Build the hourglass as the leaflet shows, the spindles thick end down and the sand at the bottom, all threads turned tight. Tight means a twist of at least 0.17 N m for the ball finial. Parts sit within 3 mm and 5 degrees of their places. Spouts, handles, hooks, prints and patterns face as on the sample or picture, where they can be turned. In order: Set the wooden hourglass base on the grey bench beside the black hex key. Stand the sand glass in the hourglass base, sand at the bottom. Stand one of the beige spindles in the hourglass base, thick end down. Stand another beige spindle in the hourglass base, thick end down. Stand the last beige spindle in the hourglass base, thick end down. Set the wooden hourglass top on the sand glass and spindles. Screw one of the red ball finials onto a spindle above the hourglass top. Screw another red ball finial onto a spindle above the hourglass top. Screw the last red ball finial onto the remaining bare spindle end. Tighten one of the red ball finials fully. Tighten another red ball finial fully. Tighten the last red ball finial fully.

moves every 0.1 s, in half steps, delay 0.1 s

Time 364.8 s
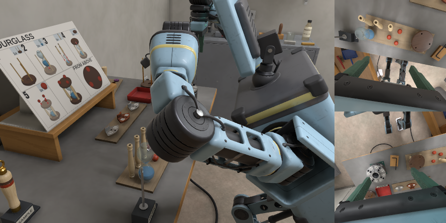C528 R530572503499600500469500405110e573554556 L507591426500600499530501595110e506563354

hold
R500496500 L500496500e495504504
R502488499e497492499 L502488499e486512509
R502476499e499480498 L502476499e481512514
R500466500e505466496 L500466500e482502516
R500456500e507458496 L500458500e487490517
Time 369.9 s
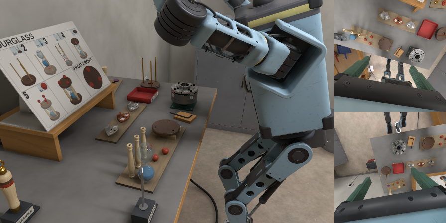C528 R515524559499600500478500402110e560506610 L499544481500600499521500598110e508524411

B509479504
B507483504
B506487503
B504490502
B502494501
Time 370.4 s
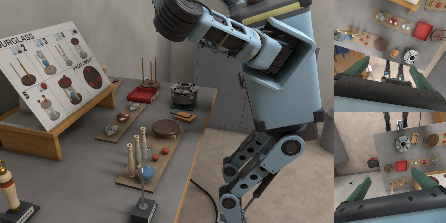C528 R512524569499600500480500402110e556506621 L497544490500600499520501598110e507524422

hold
hold
hold
hold
hold
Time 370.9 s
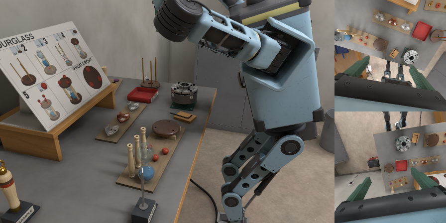C528 R512524569499600500480500402110e556506622 L497544490500600500520500598110e507524423

E501501
E515510
E543528
E577551
E607570
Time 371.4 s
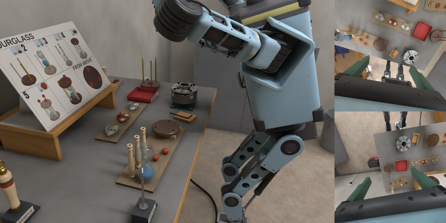C528 R512524569499600500480500402110e556506622 L497544490500600500520500598110e507524423

E624581
E626582
E611573
E581553
hold
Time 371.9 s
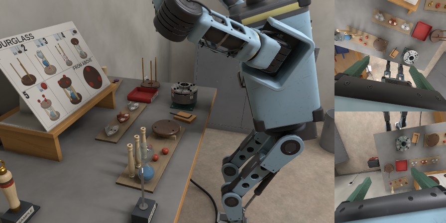C528 R512524569499600500480500402110e556506622 L497544490500600500520500598110e507524423

hold
hold
hold
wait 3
R500492500500500500485
R496488502e506488495
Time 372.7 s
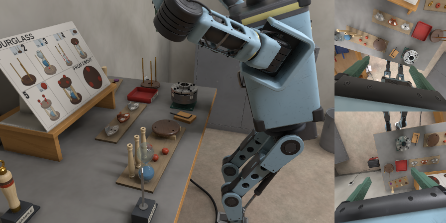C528 R512524569499600500480500402110e556506622 L497544490500600500520500598110e507524423

R488504506e506494499
R482528511500502500500e507502508
R470558520500504500500e503514517
R461576523500504500500e496526522
R455588527500504500500e488538523
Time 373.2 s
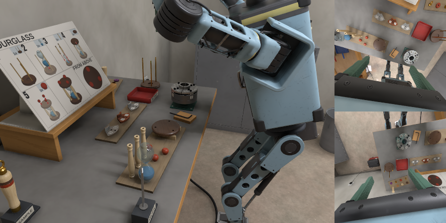C528 R508529572499600500478500402095e557506623 L497544490500600500520500598110e507524423

R455590527500504500500e485542521
R455588527500504500500e484542518
R455588527500504500500e484542515
R457590528500506500500
R458592526500506500500
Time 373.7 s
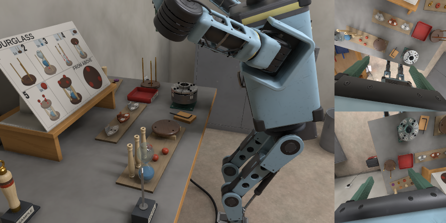C528 R496554579500600500475500403095e553517629 L497544490500600500520500598110e507524423

R461594523500504500500
R465592521500504500500
R471594519500504500500e488538506
R479590512500504500500e490544507
R490568507
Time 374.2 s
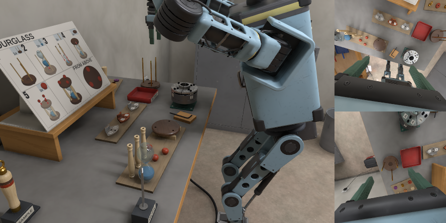C528 R486580586501600500470500405095e548530631 L497544490500600500520500598110e507524423

R496542502500502503500
R500522500
hold
hold
hold
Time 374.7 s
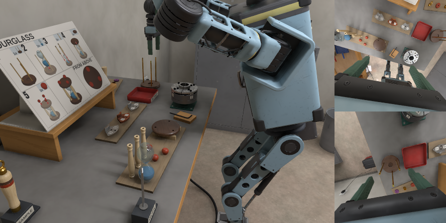C528 R484591587500600500469500405095e547536632 L497544490500600500520500598110e507524423

hold
R498512503
R494526508
R494536508
R495542506500498500500
R498548503
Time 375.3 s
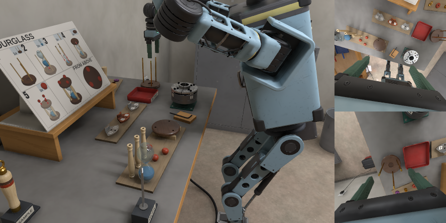C528 R483597588500600500469500405095e547538632 L497544490500600499520500598110e507524423

R498550499500500500500
R500552500
R500548500
R500536500
R500522500
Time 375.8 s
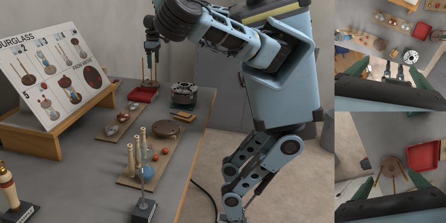C528 R483610588500600500470500405095e546545633 L497544490500600500520500598110e507524423

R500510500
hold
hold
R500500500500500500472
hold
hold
